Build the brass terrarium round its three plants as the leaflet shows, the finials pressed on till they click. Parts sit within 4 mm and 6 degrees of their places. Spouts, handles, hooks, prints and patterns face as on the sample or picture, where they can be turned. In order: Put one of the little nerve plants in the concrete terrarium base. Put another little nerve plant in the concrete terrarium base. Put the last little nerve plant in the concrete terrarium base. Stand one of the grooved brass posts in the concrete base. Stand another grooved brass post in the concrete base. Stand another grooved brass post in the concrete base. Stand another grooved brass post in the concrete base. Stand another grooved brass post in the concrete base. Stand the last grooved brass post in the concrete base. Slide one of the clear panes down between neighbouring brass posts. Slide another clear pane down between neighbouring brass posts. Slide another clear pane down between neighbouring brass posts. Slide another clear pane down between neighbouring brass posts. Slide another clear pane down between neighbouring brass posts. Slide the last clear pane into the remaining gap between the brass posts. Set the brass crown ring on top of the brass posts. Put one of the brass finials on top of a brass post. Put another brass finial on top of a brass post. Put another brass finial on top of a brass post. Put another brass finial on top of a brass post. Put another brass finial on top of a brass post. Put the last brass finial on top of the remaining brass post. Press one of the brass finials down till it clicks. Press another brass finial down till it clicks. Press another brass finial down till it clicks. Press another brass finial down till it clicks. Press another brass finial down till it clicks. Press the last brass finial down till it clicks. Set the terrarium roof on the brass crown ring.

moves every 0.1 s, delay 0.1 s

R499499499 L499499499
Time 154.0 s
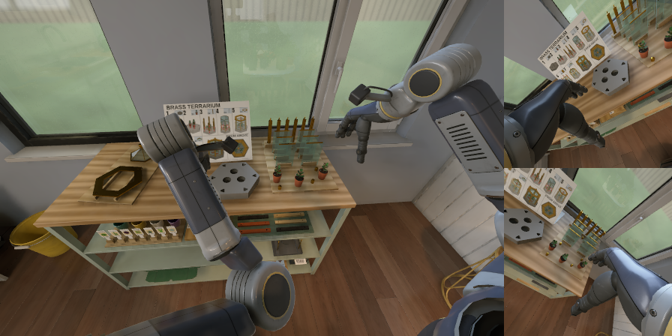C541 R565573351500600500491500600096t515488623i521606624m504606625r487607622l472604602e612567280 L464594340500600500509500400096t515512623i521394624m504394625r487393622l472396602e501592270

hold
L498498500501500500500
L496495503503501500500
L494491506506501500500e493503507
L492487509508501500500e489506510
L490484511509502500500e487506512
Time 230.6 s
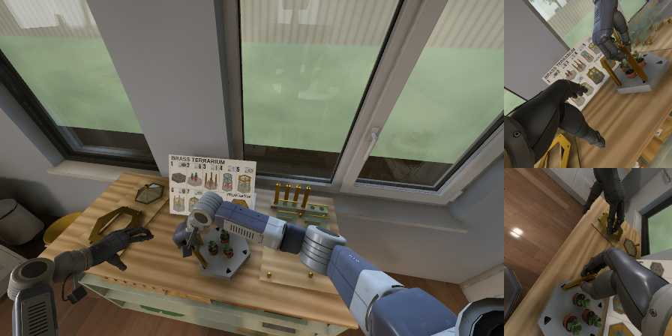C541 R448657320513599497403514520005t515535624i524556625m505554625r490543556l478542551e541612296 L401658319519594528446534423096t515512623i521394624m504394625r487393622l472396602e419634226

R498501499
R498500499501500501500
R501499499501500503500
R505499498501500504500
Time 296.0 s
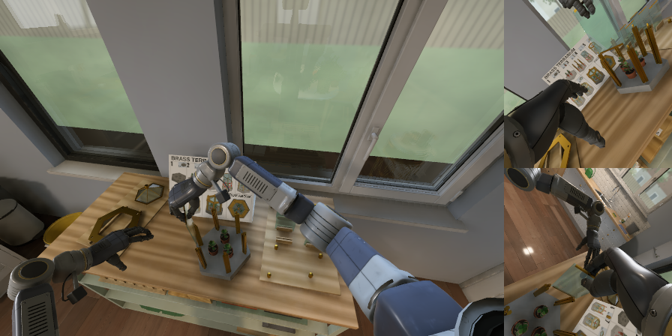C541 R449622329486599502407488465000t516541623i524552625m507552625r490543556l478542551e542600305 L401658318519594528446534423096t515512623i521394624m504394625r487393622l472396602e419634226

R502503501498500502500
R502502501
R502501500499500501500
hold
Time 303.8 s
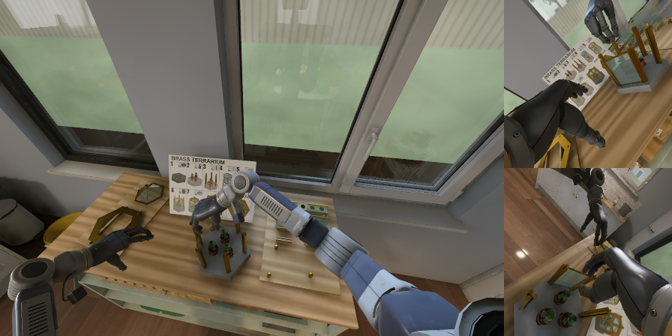C541 R463644332485599497401485492024t515527624i524566625m506567626r490541565l478540558e556615293 L401658318519594528446534423096t515512623i521394624m504394625r487393622l472396602e419634226

R538497502500519500500r500499501l500499501
R538498503500519499500
R538499503500519499500
R539500502500519499500l501500501
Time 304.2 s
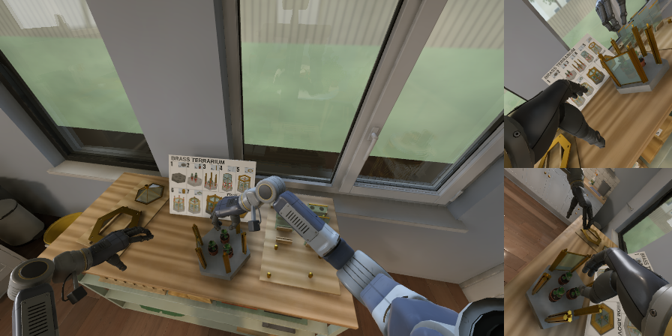C541 R480644334485599502403485521024t515527624i524566625m506567626r490540566l478539559e566623281 L401658319519594528446534423096t515512623i521394624m504394625r487393622l472396602e419634226

R539501502500519499500
R538501503500519499500e510512472
R538501503500519499500e507511472
R538501502500518499500e502511471
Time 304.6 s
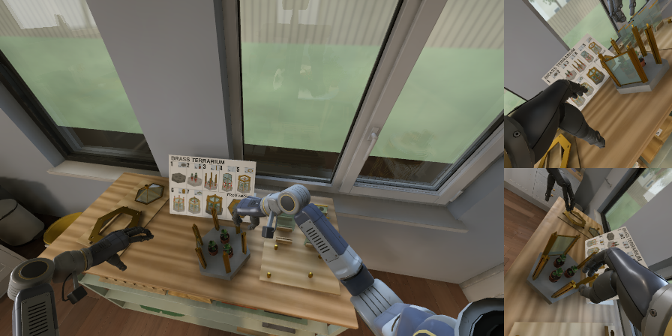C541 R496644336487599506414486549024t515527624i524566625m506567626r490540566l479539560e570630268 L401658319519594528446534423096t515512623i521394624m504394625r487393622l472396602e419634226

R538502502500518499500e498511472
R538502503500519499500e495510473
R538502503500519499500e493509475
R538502503500519499500
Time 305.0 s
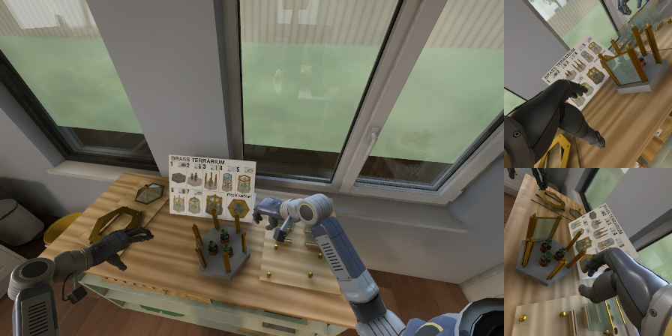C541 R513645337490599509431486571024t515527624i524566625m506567626r490540566l479539560e568634255 L401658319519594528446534423096t515512623i521394624m504394625r487393622l472396602e419634226

R538503503500519500500
R537503502500519500500
R537503502500519499500
R537504503499519499500
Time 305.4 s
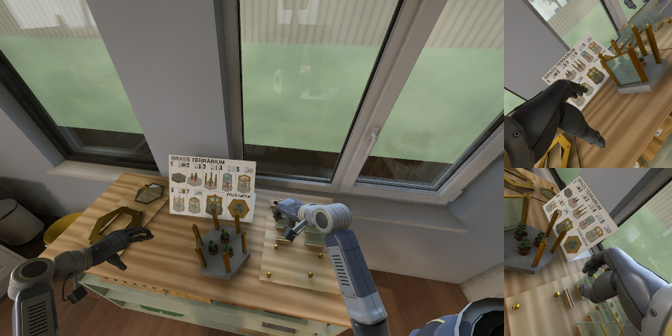C541 R527646339492599511451486586024t515527624i524566625m506567626r490540566l479539560e563637248 L401658319519594528446534423096t515512623i521394624m504394625r487393622l472396602e419634226

R538505503499519499500
R538505503500519499500
R538506503500519499500
R538507503500519499500
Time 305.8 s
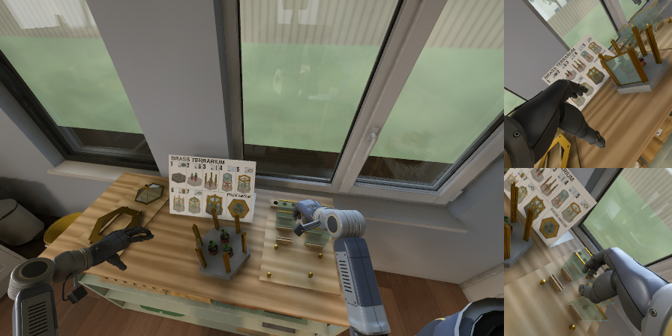C541 R544649340497599512478488597024t515527624i524566625m506567626r490540566l479539560e558638242 L401658319519594528446534423096t515512623i521394624m504394625r487393622l472396602e418634226

R536508503500519500500
R534510503500518500500
R530512502500515499500
R525513501500512499500
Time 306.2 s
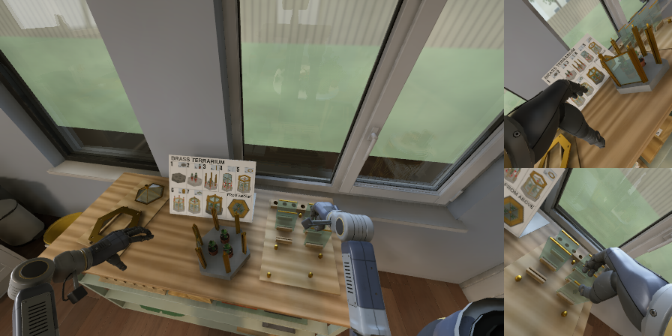C541 R559653342500599512505488599024t515527624i524566625m506567626r490540566l479539560e556638240 L401658319519594528446534423096t515512623i521394624m504394625r487393622l472396602e418634226

R517513501500509500500
R511512501500506500500
R506509500
R502505499
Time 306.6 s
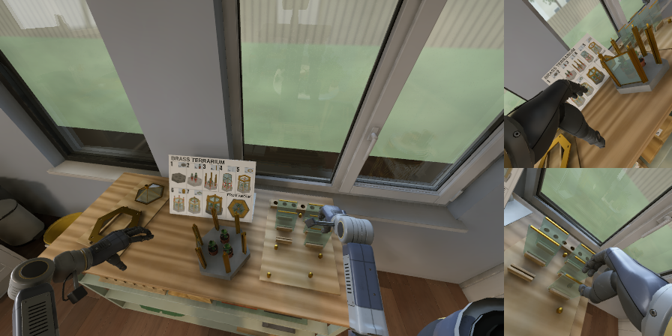C541 R566659343502599512517488598024t515527624i524566625m506567626r490540566l479539560e554638239 L401658319519594528446534423096t515512623i521394624m504394625r487393622l472396602e418634226

hold
hold
hold
R500504499t500504501i500495500m500494500
R500510499
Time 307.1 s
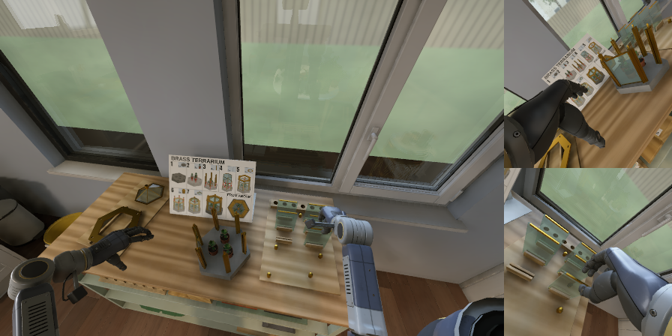C541 R566659343502599512517488598024t515527624i524566625m506567626r490540566l479539560e554638239 L401658319519594528446534423096t515512623i521394624m504394625r487393622l472396602e419634226

R501516499t500504500i500494500m500494500
R501520499t500506500i500494500m500494500
R500518499t500506500i500494500m500494500
R500512499t500505500i500494500m500494500
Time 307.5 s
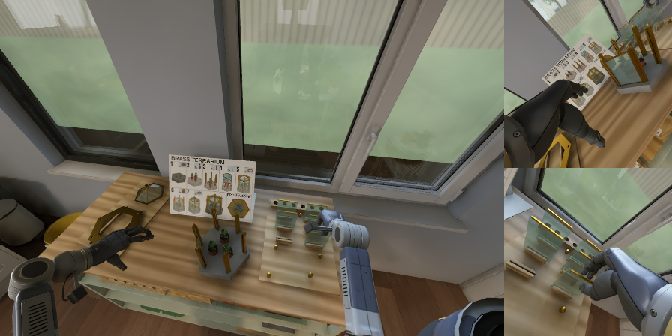C541 R566667343502599511517488598010t515533625i524559626m506558626r490540566l479539560e551638237 L401658319519594528446534423096t515512623i521394624m504394625r487393622l472396602e418633226

Rt500506500i500494500m500494500
R501501499t500506500i500494500
R501500499t500503499i500497499m500498499
Rt501519492i497491495m499491494r500500498l500500499
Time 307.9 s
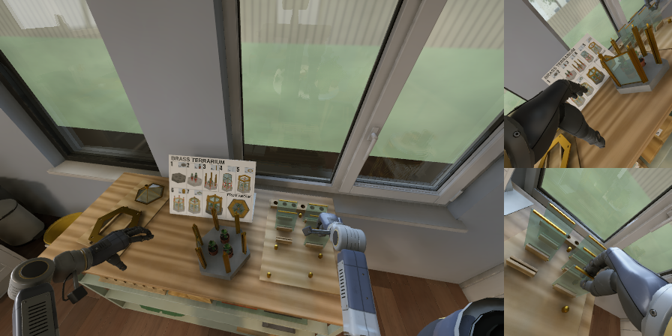C541 R566669343502599512517488598000t515538626i524553627m506553627r490540566l479539560e550638236 L401658319519594528446534423096t515512623i521394624m504394625r487393622l472396602e419633226

Rt504535481i495483491m498482489r500500497l500500497
Rt507546469i494477486m498478485l501500497
Rt507544470r500500497
Rt507544471m498477485r500500497l501501498
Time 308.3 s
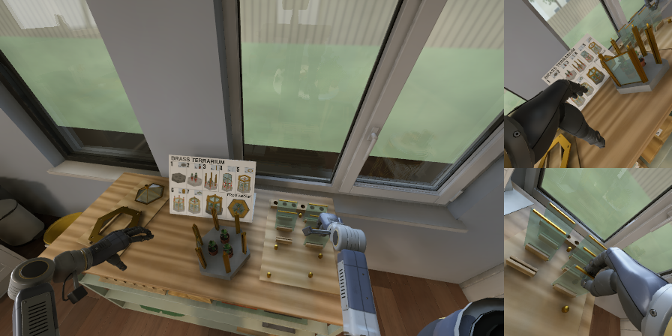C541 R566669343502599512517488598000t515541624i524552625m506552625r490540564l479539557e550638236 L401658319519594528446534423096t515512623i521394624m504394625r487393622l472396602e418633226

Ri494476487l501500498
Rr500500497l500500498
Rm498477485l500500498
R500498499r500501497l500500498
R500496499
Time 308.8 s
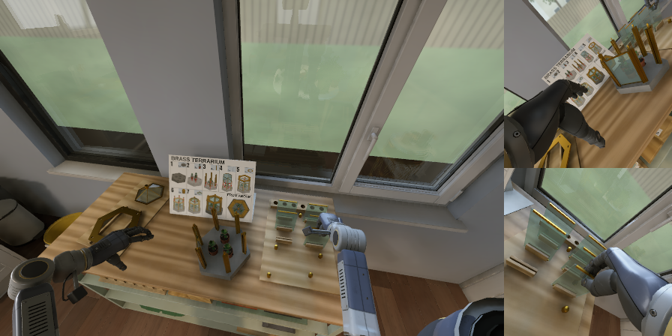C541 R566669343502599512517488598000t515541624i523552625m506552625r490540559l479540554e550638236 L401658319519594528446534423096t515512623i521394624m504394625r487393622l472396602e418633226

R501492499r500501498l500501498
R501487499
R500479499
R497472499r500501499l500501499
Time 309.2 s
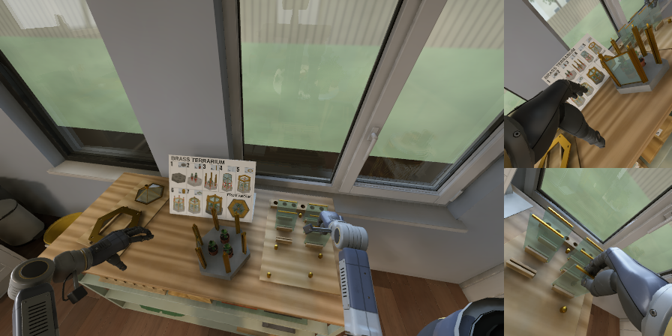C541 R566663343502599512517488598000t515541624i523552625m506552625r490541557l478541552e552638237 L401658319519594528446534423096t515512623i521394624m504394625r487393622l472396602e418633226

R487468500500497500500
R476467501500493500500e520498513
R466467502500490501500r499501499
R460470502500489501500
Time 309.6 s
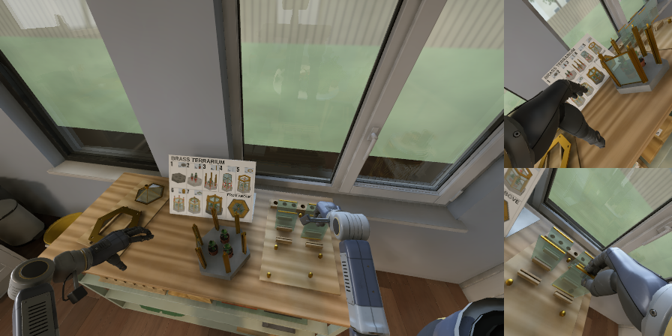C541 R558651343501599512510488599000t515541624i523552625m506552625r490542557l478542551e557638241 L401658319519594528446534423096t515512623i521394624m504394625r487393622l472396602e418634226

R454473503500488501500
R453474503500487501500
R452475503500487502500
R451477503500487502500
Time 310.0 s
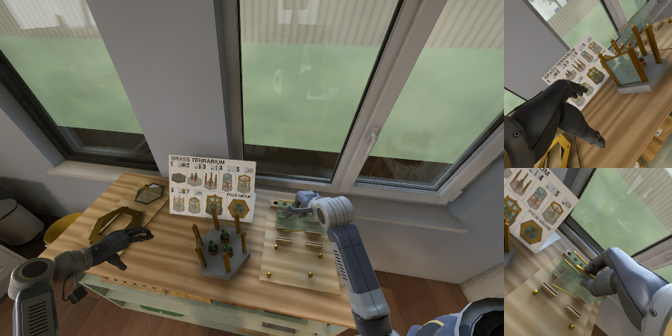C541 R536638345497599512489488599000t515541624i523552625m506552625r490542556l478542551e567635255 L401658319519594528446534423096t515512623i521394624m504394625r487393622l472396602e419634226

R451478503500486501500e512485541
R451479503500486501500e508482542
R450480503500487501500
R450480503500487502500
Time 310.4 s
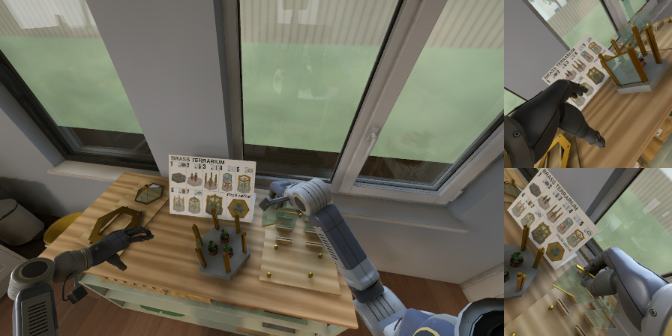C541 R516630347495599511472488595000t515541624i523552625m506552625r490542556l478542551e570629268 L401658319519594528446534423096t515512623i521394624m504394625r487393622l472396602e419634226

R450480503499486502500
R450481504499486501500
R449482504500486501500
R449483503500486502500
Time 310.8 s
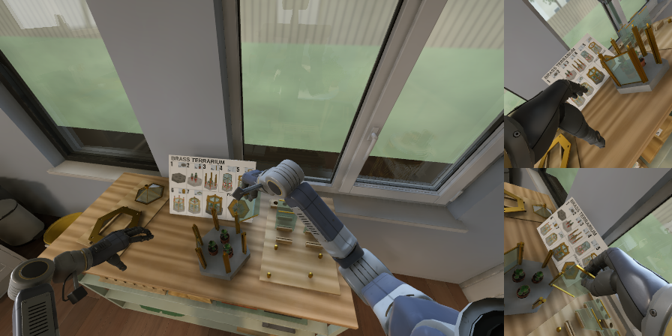C541 R491621349491599507451489586000t515541624i523552625m506552625r490542556l478542551e563618289 L401658319519594528446534423096t515512623i521394624m504394625r487393622l472396602e419634226

R449484503500486502500e478477527
R449486503500486502500e476476525
R451490503500487501500e474478520
R454494503500488501500
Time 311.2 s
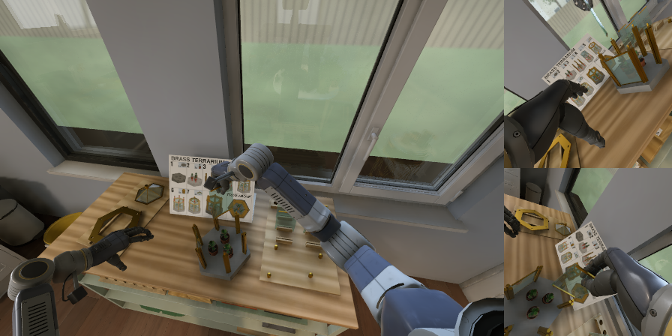C541 R468616351489599504434489574000t515541624i523552625m506552625r490542556l478542551e552608300 L401658318519594528446534423096t515512623i521394624m504394625r487393622l472396602e419634226

R461501503500489502500
R469508502500491502500
R483513501501495501500
R494514500501498500500
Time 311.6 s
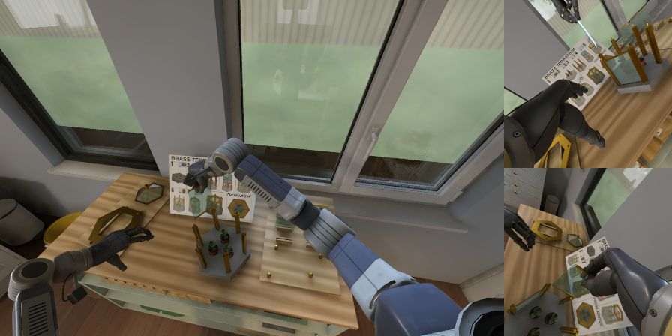C541 R454618352487599502425489565000t515541624i523552625m506552625r490542556l478542551e544604302 L401658318519594528446534423096t515512623i521394624m504394625r487393622l472396602e419634226

R500510500
R501505499500500501500
R502502499
hold
